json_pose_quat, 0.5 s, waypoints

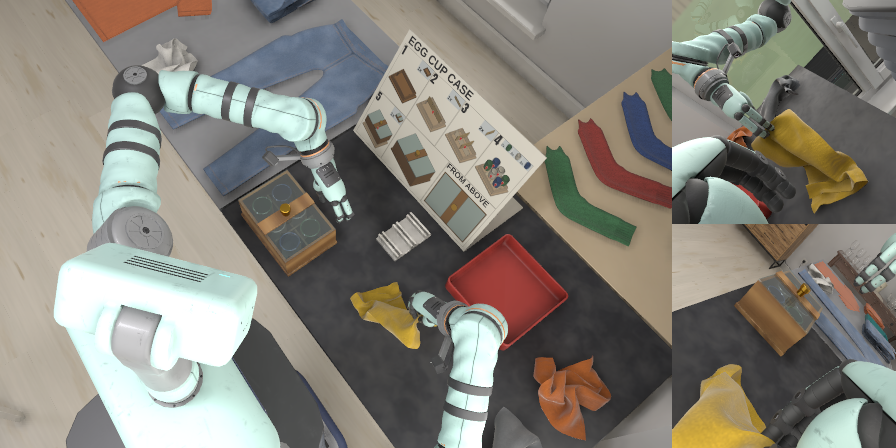R 439 -53 130, 0 4 -100, -3 100 4, 0, tips 12 34 104, 18 46 105, 4 47 105. L 411 209 212, 0 -4 -100, -6 100 -4, 43, tips 13 -12 105, 18 -67 105, 4 -67 105. Base. Camera 122 -228 1228, 24 36 -90, 82 -57 0
{"right": {"position": [0.439, -0.053, 0.130], "rotation": [0.000, -0.014, 1.000, 0.021], "gripper": 0.000, "thumb": [0.012, 0.034, 0.104], "index": [0.018, 0.046, 0.105], "middle": [0.004, 0.047, 0.105]}, "left": {"position": [0.411, 0.209, 0.212], "rotation": [0.001, 0.031, -0.999, 0.018], "gripper": 0.043, "thumb": [0.013, -0.012, 0.105], "index": [0.018, -0.067, 0.105], "middle": [0.004, -0.067, 0.105]}, "base": [0.000, 0.000, 0.000]}

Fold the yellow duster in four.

{"right": {"position": [0.440, -0.104, 0.105], "rotation": [0.000, -0.014, 1.000, 0.019], "thumb": [0.015, 0.051, 0.097], "index": [0.017, 0.034, 0.100], "middle": [0.004, 0.041, 0.102]}, "left": {"thumb": [0.013, -0.011, 0.105]}}
